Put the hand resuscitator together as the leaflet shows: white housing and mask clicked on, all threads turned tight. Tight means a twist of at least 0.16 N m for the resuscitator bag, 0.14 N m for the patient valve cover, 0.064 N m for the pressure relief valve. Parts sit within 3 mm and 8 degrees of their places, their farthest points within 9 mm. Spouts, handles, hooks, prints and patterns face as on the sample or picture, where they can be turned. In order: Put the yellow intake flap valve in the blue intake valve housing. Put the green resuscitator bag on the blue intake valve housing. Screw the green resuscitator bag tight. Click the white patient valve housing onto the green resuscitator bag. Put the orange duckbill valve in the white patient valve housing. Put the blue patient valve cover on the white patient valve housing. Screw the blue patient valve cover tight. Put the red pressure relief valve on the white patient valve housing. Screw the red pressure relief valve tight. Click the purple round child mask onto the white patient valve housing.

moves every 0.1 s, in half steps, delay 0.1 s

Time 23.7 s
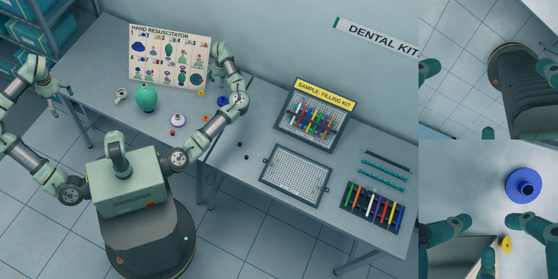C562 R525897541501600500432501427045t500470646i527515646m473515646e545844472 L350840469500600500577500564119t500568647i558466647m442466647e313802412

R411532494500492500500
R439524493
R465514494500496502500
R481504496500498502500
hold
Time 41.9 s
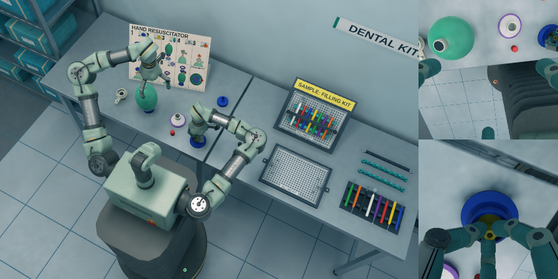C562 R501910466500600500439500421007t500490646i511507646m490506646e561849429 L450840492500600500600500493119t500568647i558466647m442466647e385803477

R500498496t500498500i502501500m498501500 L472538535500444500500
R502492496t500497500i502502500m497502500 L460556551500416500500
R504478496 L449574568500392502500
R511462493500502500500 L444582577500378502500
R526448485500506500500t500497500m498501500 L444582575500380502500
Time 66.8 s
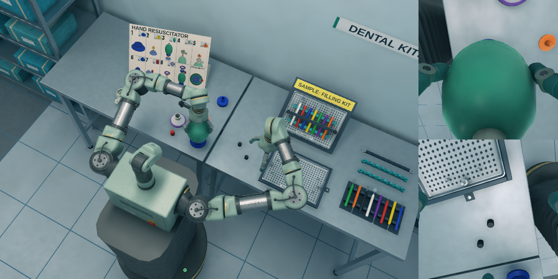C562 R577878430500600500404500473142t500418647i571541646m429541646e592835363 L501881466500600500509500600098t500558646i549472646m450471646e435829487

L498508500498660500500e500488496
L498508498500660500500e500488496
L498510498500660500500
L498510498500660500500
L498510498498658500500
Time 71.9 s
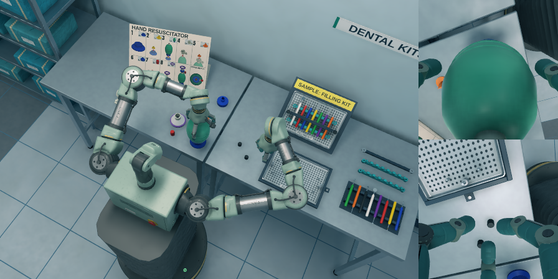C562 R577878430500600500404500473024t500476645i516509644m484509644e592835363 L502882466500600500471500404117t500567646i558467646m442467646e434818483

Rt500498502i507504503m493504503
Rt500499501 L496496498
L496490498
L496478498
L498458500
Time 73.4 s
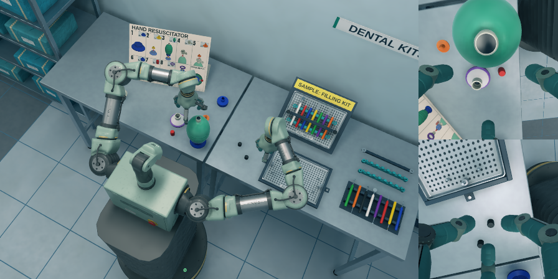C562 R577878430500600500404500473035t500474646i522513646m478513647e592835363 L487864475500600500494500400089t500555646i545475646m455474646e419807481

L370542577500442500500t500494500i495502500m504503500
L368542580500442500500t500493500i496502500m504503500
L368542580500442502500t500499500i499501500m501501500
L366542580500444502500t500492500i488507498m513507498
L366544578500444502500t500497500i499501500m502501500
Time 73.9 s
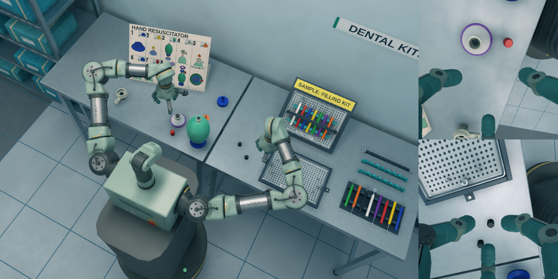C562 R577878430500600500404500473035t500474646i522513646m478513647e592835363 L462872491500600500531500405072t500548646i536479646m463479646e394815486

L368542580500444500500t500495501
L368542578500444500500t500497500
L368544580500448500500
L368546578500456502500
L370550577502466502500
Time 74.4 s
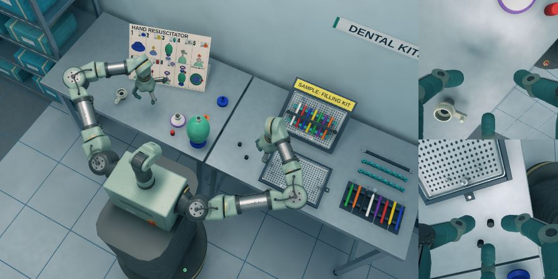C562 R577878430500600500404500473035t500474646i522513646m478513647e592835363 L437880506500600499563499422065t500541646i535480646m465480646e372824484

L372554577502478502500
L374556577
L376558575
L383554570
L394548562
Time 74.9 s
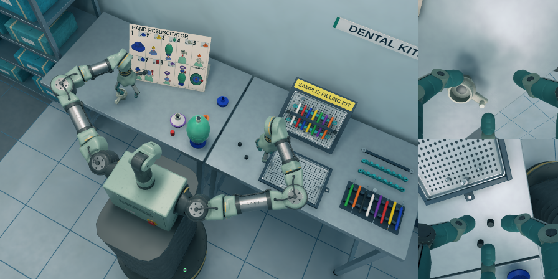C562 R577878430500600500404500473035t500474646i522513646m478513647e592835363 L413891521500600500572500431065t500541646i535480646m465480646e358832480

L417536548
L441524533
L466512518
hold
hold
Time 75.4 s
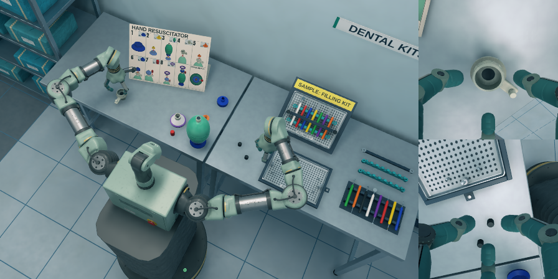C562 R576878430500600500404500473035t500474646i522513646m478513647e592835363 L400898529500600500572500431065t500541646i535480646m465480646e352837477

hold
L500498498
hold
hold
hold
L502496498
L504496498
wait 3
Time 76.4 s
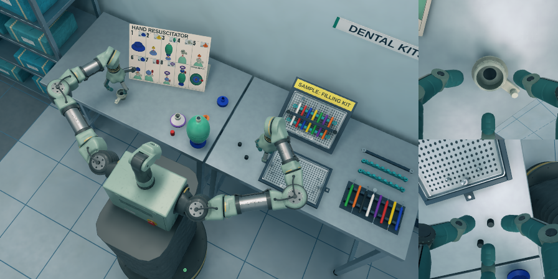C562 R577878430500600500404500473035t500474646i522513646m478513647e592835363 L400898530500600500572500431065t500541646i535480646m465480646e352837477

hold
L500506496
L500516496
L500530496
L500542496500500498500
L500544498
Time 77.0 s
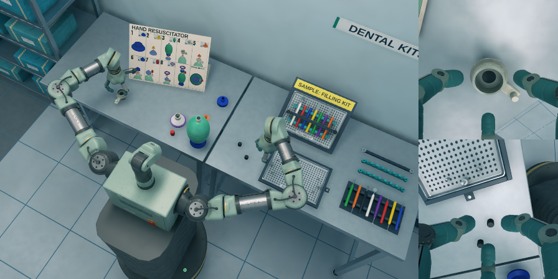C562 R577878430500600500404500473035t500474646i522513646m478513647e592835363 L400901529499600500572500431065t500541646i535480646m465480646e352838478

L500540496
L500528498
L500518498
L502508498
hold
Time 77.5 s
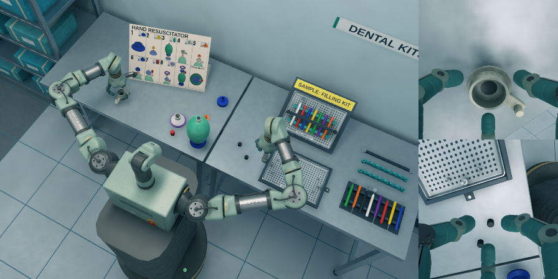C562 R577878430500600500404500473035t500474646i522513646m478513647e592835363 L400908529500600500572500431065t500541646i535480646m465480646e352841478

hold
L500498498
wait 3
Lt500497500i497502500m503502500
Lt500496500i496502500m504502500
Lt500496500m504502500
Lt500496500i496502500m504502500
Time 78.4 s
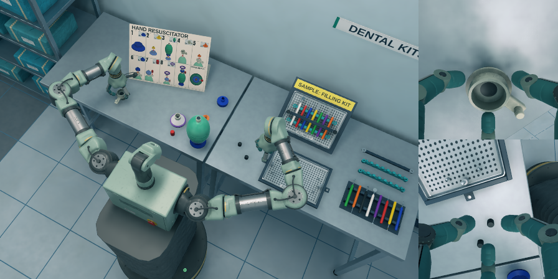C562 R577878430500600500404500473035t500474646i522513646m478513647e592835363 L400908529500600500572500431060t500538646i533481646m468481646e352842478

Lt500496500i496502500m504502500
Lt500496500m504502500
Lt500496500i497502500m504502500
Lt500496500i497502500m504502500
Lt500496500i497502500m504502500
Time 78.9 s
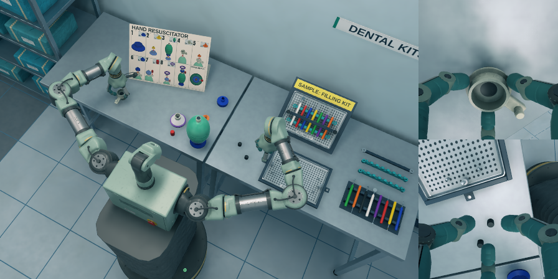C562 R577878430500600500404500473035t500474646i522513646m478513647e592835363 L400908529500600500572500431048t500532646i528484646m473484646e352842478

Lt500496500i497502500m504503500
Lt500501500i501500500m500501500
Lt500489496i486508494m514509494
Lt500477490i472516485m528517484
Lt500468484i463521476m537522474
hold
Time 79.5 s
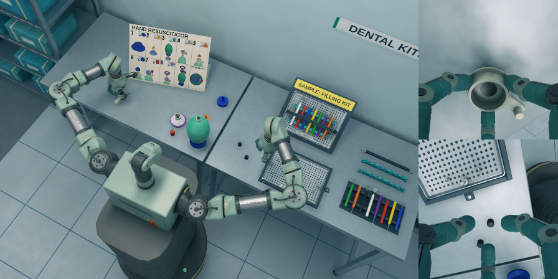C562 R577878430500600500404500473035t500474646i522513646m478513647e592835363 L400908529500600500572500431043t500529646i526486646m475485646e352842478

L500494498t500471485i463521475m538522473
L500488498m537523474
L503474494500498500500
L511456489500496500500
L528438477500490500500
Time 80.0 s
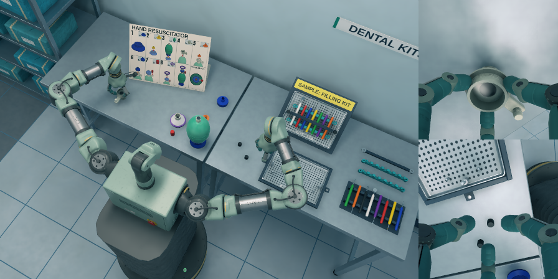C562 R577878430500600500404500473035t500474646i522513646m478513647e592835363 L401906529500600500573500431042t500527645i526485646m475484647e352841478

L548424466500484500500
L571416450500476500500
L587414438500470500500
L598412428500466502500
L604414424500464500500
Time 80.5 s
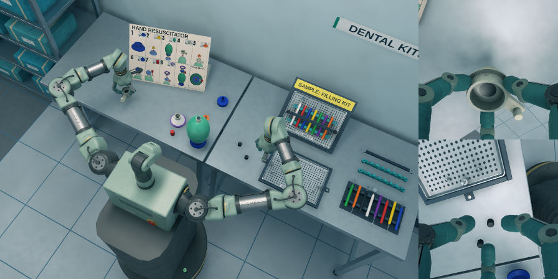C562 R577878430500600500404500473035t500474646i522513646m478513647e592835363 L412892522501600500581500441042t500527645i526485646m475484647e355835478

L606412423498462500500e562442517
L606414421498462500500e571442518
L606412423500462500500
L606414421500462500500
L606414421500462500500
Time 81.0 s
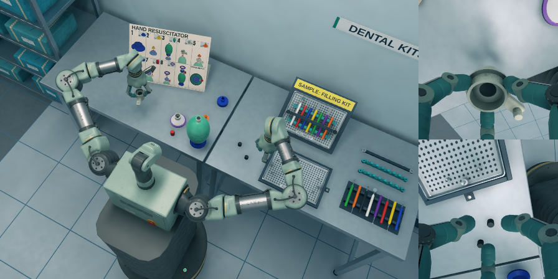C562 R577878430500600500404500473035t500474646i522513646m478513647e592835363 L432876508500600500593500463042t500527645i526485646m475484647e365825481

L606414423500462500500
L606414423500462500500
L606414423500462498500
L606414423498462498500
L604414422500462498500
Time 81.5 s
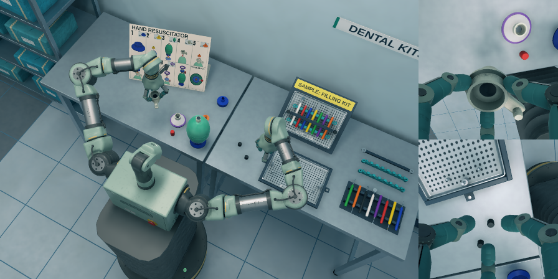C562 R577878430500600500404500473035t500474646i522513646m478513647e592835363 L453860493500600500599500487042t500527645i526485646m475484647e382814483

L604416422500462500500
L606422421500464500500
L610436421500464500500
L611454419500464500500
L615476414500462498500
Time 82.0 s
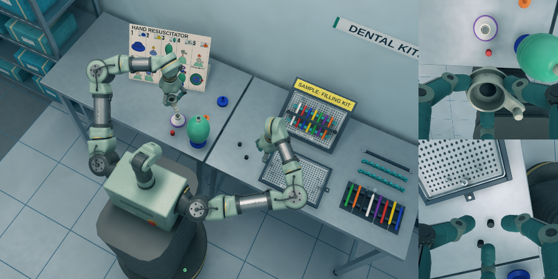C562 R577878430500600500404500473035t500474646i522513646m478513647e592835363 L474846479500600500599500512042t500527645i526485646m475484647e403803480

L617494414500462498500
L611506417500466498500t500473487m538523473
L600510426500468500500
L578510441500476500500
L553506458500482498500
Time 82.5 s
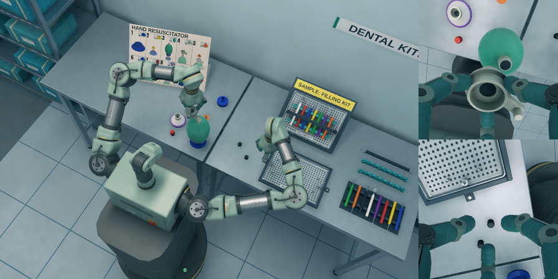C562 R577878430500600500404500473035t500474646i522513646m478513647e592835363 L495845464499600500594500534042t500527645i526485646m475484647e426800475

L529502474
L511500489
hold
hold
hold
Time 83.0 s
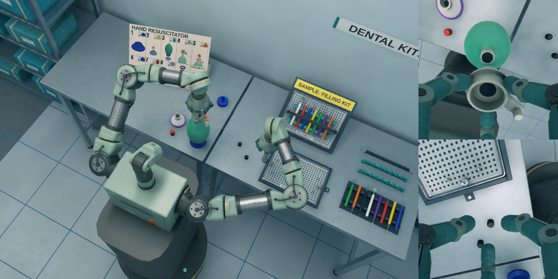C562 R577878430500600500404500473035t500474646i522513646m478513647e592835363 L501846460500600500592500540042t500527645i526485646m475484647e433801473

hold
hold
hold
L492498499
hold
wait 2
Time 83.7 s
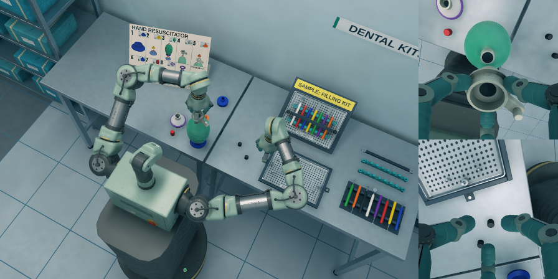C562 R577878430500600500404500473035t500474646i522513646m478513647e592835363 L501846460500600500592500540042t500527645i526485646m475484647e433801473

hold
L499500510498498502500
L500504520496498504500
L504512532495496509500
L504518536493496509500
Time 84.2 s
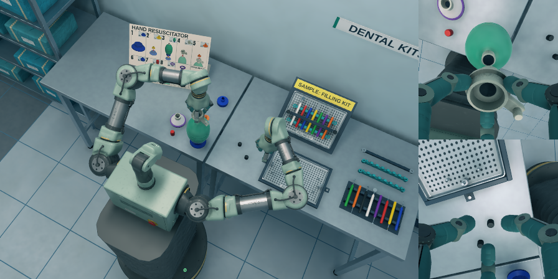C562 R577878430500600500404500473035t500474646i522513646m478513647e592835363 L501846461499600499591501540042t500527645i526485646m475484647e433801473

L503522528495496509500
L500526518
L497528506
L496530500
L496532498
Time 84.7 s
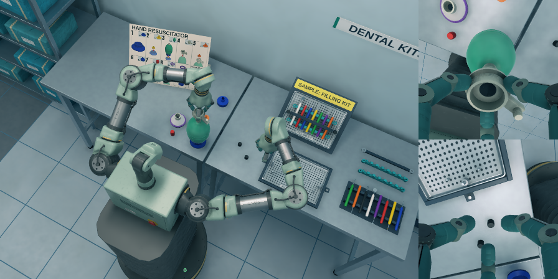C562 R577878430500600500404500473035t500474646i522513646m478513647e592835363 L502851466494600496590507542042t500527645i526485646m475484647e435804474

L498530498
L498526498
L498518498
L496510498
hold
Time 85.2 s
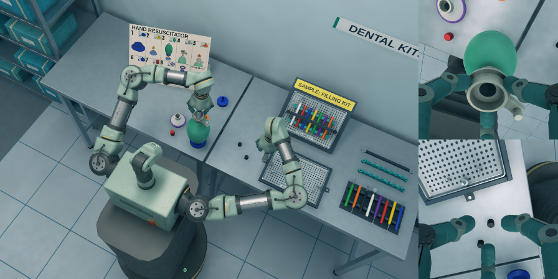C562 R577878430500600500404500473035t500474646i522513646m478513647e592835363 L502856466495600496590506542042t500527645i526485646m475484647e435807476

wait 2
L496510500
L496516500
L496524498
L498534498
L498542500
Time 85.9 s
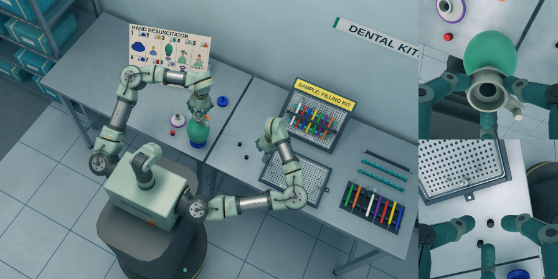C562 R577878430500600500404500473035t500474646i522513646m478513647e592835363 L502856466495600497590506542042t500527645i526485646m475484647e435807477

L498548500
L496546500
L496540500
L496528500
L496512500
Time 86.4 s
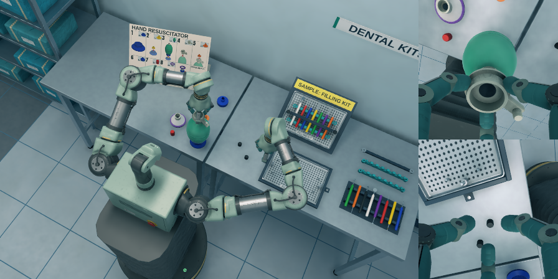C562 R577878430500600500404500473035t500474646i522513646m478513647e592835363 L502857466496600497590505542042t500527644i526484646m475483646e435808477

L496500500
L496490500
L496484498
L496482498
L496482496
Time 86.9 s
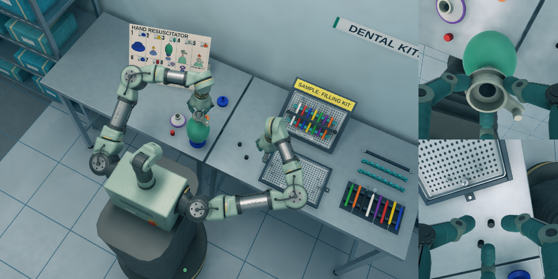C562 R577878430500600500404500473035t500474646i522513646m478513647e592835363 L502856466495600496590507542042t500527644i526484646m475483647e435807477

hold
hold
hold
hold
hold
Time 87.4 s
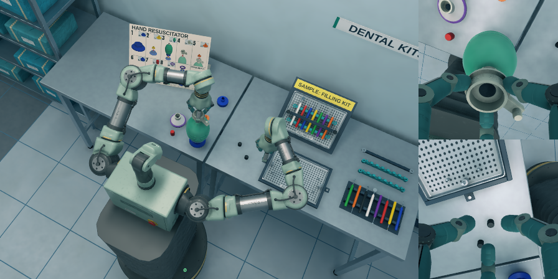C562 R577878430500600500404500473035t500474646i522513646m478513647e592835363 L502855466494600496590507542042t500527644i526484646m475483647e435806476

L496500498
L498504498
L498508498500500498500
L498508498
L496506498t500479491i471518483m529519482
Lt500493498i489506496m511507496
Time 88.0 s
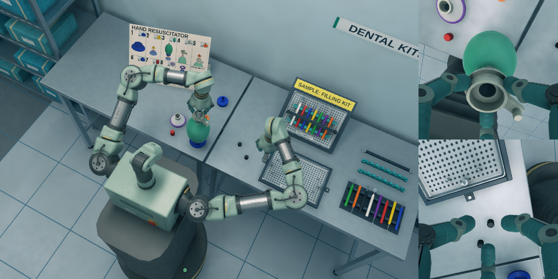C562 R577878430500600500404500473035t500474646i522513646m478513647e592835363 L502856466495600496590506542042t500527644i526484646m475483647e435807476

Lt500501500i501500500m499500500
Lt500502500i502499500m498499500
L498500498t500503500i504498500m497498500
Lt500504500i504498500m496498500
Lt500507501i505498500m494498500
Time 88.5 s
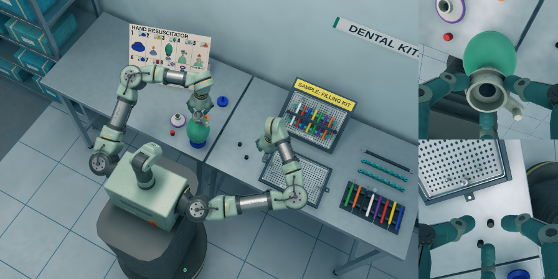C562 R577878430500600500404500473035t500474646i522513646m478513647e592835363 L502857466495600496591506542047t500530645i528483646m473482647e435807477

hold
Lt500504501m497500499
Lt500502501
Lm499501500
Lt500501501
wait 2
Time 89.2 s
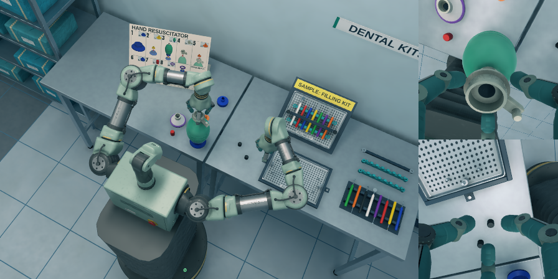C562 R577878430500600500404500473035t500474646i522513646m478513647e592835363 L502857466495600496591506542060t500538647i532481646m467481647e435808477

L496494498
L496482498
L494468501
L483450508
L466438518500502500500t500495500i497502500m504502500
L442434537500506498500t500488500i490506500m511506500
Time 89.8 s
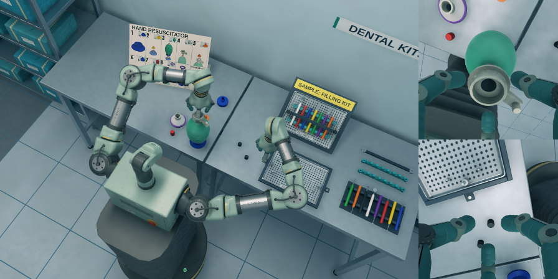C562 R577878430500600500404500473035t500474646i522513646m478513647e592835363 L501852466495600496591506542060t500538647i532481646m467481647e435805475

L419440550500508498500t500488500m511506500
L404462561502510498500t500489500i490506500m511506500
L397488566502512498500i496503500m505503500
L397524566502512498500i496503500m504502500
L401556564502512498500t500494498i493504498m508505497
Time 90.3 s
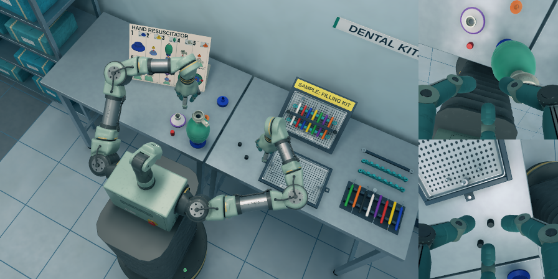C562 R577878430500600500404500473035t500474646i522513646m478513647e592835363 L486844477496600497593504537031t500522647i521488647m480488647e421800476

L402580562502512498500t500500499i498501500m501501500
L406594559502512498500t500501500
L406600559502512498500
L406604557500512498500
L406604557500512498500
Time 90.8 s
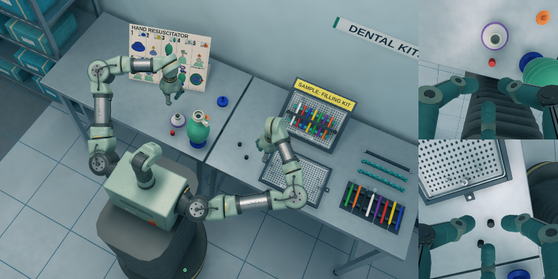C562 R577878430500600500404500473035t500474646i522513646m478513647e592835363 L468860489498600498596503529027t500522646i519489646m481489647e402809484

L408604557502512498500
L408604557502512498500
L408604557502512498500
L406604557502512500500
L408602557502512500500
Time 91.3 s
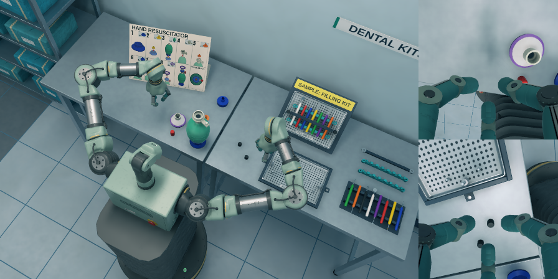C562 R577878430500600500404500473035t500474646i522513646m478513647e592835363 L451880500499600499598501522028t500522646i519489646m481489647e384823488

L414596554502510500500
L423586547502510498500
L440566537
L457546525502506500500
L475524513
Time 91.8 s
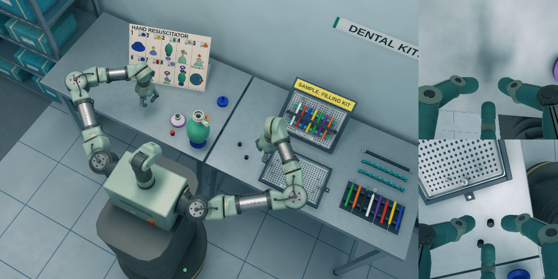C562 R577878430500600500404500473035t500474646i522513646m478513647e592835363 L436898510500600499599500515028t500522646i519489646m481489647e370834487

L489510505
hold
hold
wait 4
L502496498
hold
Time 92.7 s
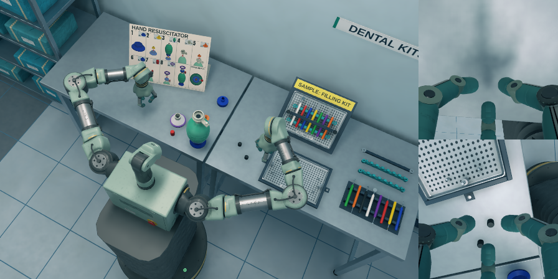C562 R577878430500600500404500473035t500474646i522513646m478513647e592835363 L434900511499600500599501514028t500522646i519489646m481489647e368836486

hold
hold
hold
B500500497
B500500487
B501500473
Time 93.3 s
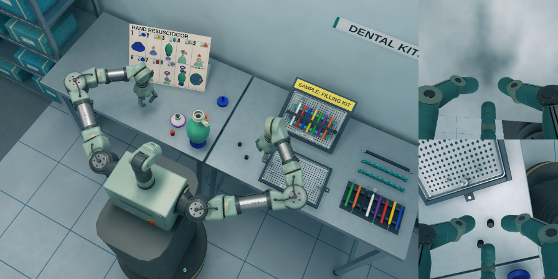C562 R577878430500600500404500473035t500474646i522513646m478513647e592835363 L435900511499600500599501514028t500522646i519489646m481489647e369836487

B501500458
B502500446
B502500435
B502500428
B501500423
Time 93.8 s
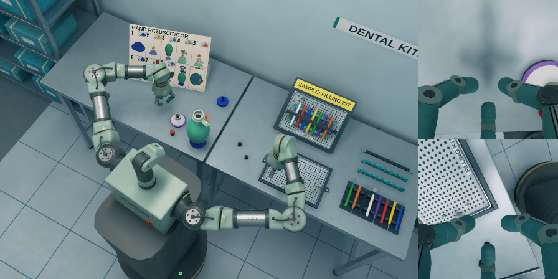C562 R585878407500600500400500491035t500474646i522513646m478513647e589835342 L460900512500600500600501496028t500522646i519489646m481489647e388836498

B502500421
B502500422
B502500427
B501500435
B502500445
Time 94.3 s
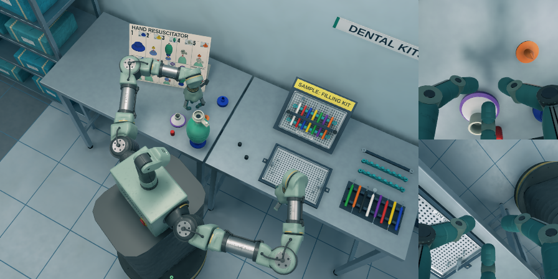C562 R590878370500600500402500518035t500474646i522513646m478513647e576835306 L497900505499600500595501470028t500522646i519489646m481489647e424836511

B501500457
B501500471
B500500486
hold
hold
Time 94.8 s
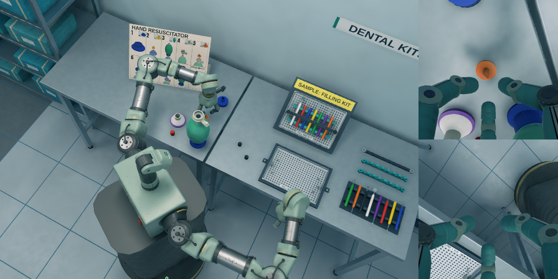C562 R589878355500600500404500529035t500474646i522513646m478513647e566835290 L512900499499600501591501459028t500522646i519489646m481489647e444836514

hold
hold
hold
L496508498
L494520499
L492542501
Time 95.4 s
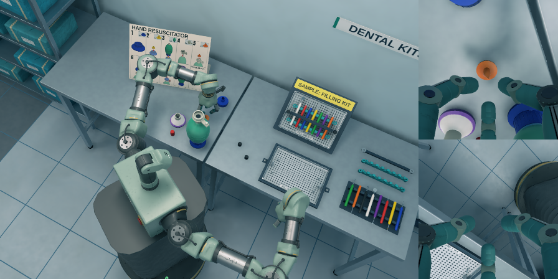C562 R589878355500600500404500529035t500474646i522513646m478513647e566835290 L512900499500600500591501459028t500522646i519489646m481489647e443836514

L490560501
L492566501
L494562499
L496544498500500498500
L496528498
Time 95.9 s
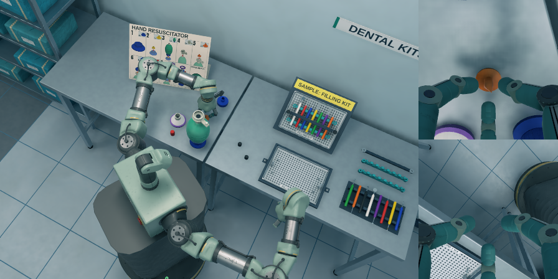C562 R589878355500600500404500529035t500474646i522513646m478513647e566835290 L511911500499600500591501459028t500522646i519489646m481489647e443842515

L498514500
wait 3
L498498498
hold
Lt500496500i497502500m504502500
Lt500495500i496502500m505503500
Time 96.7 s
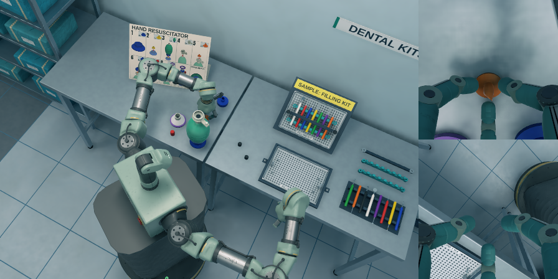C562 R589878355500600500404500529035t500474646i522513646m478513647e566835290 L511914500500600500591500459028t500522646i519489646m481489647e443844515

Lt500495500i496502500m505503500
Lt500495500i496502500m505503500
Lt500495500i496502500m505503500
Lt500495500i496502500m505503499
Lt500495500i496503500m505503499
